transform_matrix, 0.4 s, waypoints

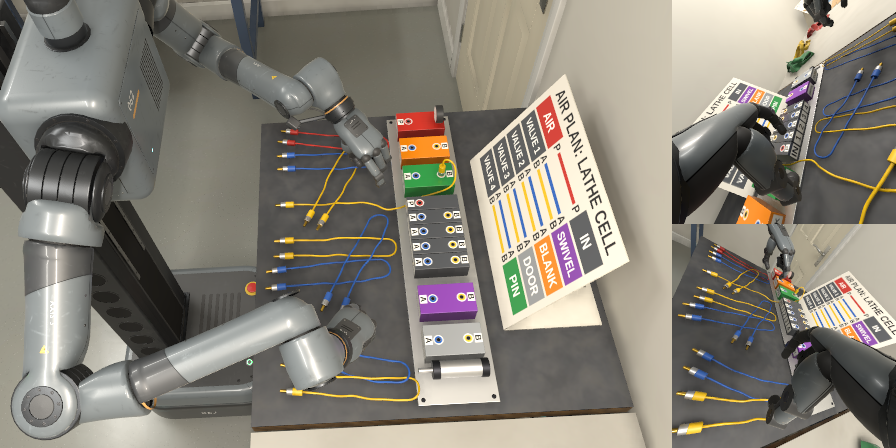R 436 -348 136, -1 0 -100, 57 82 -1, 39, tips 17 9 116, 27 84 117, 6 44 75, -13 40 67. L 506 38 114, 26 -10 -96, -58 78 -24, 39, tips 16 -8 116, 27 -84 117, 6 -44 75, -13 -40 67. Base. Camera 451 -737 1137, -2 54 -84, 100 -4 -5
right matrix: -0.819 0.573 -0.010 0.436 0.573 0.819 0.001 -0.348 0.009 -0.005 -1.000 0.136; gripper: 0.039; thumb: 0.017 0.009 0.116; index: 0.027 0.084 0.117; middle: 0.006 0.044 0.075; ring: -0.013 0.040 0.067
left matrix: -0.770 -0.582 0.261 0.506 -0.621 0.778 -0.098 0.038 -0.147 -0.238 -0.960 0.114; gripper: 0.039; thumb: 0.016 -0.008 0.116; index: 0.027 -0.084 0.117; middle: 0.006 -0.044 0.075; ring: -0.013 -0.040 0.067
base: 0.000 0.000 0.000

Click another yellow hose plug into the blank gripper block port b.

left matrix: -0.603 -0.796 -0.049 0.444 -0.752 0.589 -0.296 0.011 0.264 -0.141 -0.954 0.081; index: 0.027 -0.083 0.117; middle: 0.006 -0.044 0.074
